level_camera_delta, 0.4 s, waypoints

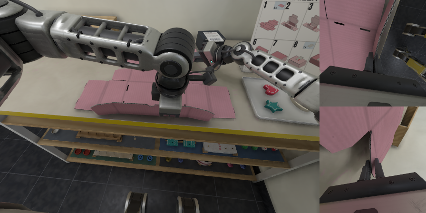R 145 310 548, -64 43 64, -63 -77 -11, 13. L 28 312 250, 2 97 22, -8 22 -97, 3. Base. Head 5 50. Camera 363, 0 77 64, 100 0 0

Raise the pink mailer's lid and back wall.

R500500500500500500494 L500500500500501500501 B500500500 E501499
